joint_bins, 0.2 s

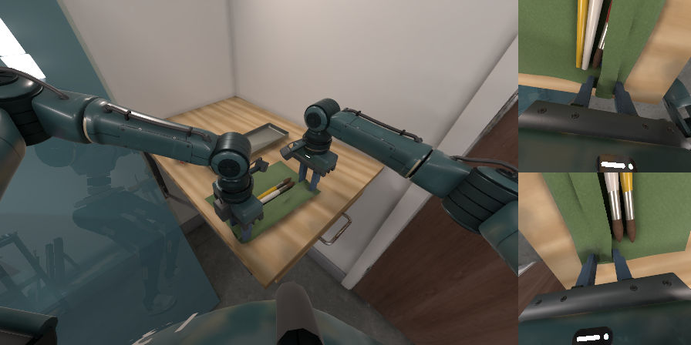R joints 76 15 -75 70 74 -96 -84, 544 -70 836, 0 0 -100, 69 73 -1, 30. L joints 101 32 -110 118 92 -73 42, 368 92 839, -1 0 -100, -67 -74 1, 38. Torso joints 314. Base. Head 8 42. Camera 112 12 1249, 74 10 -67, 14 -99 0

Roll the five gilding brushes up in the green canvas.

128 128 128 128 128 128 128 69 128 128 128 128 128 128 129 81 128 128 128 128 128 128
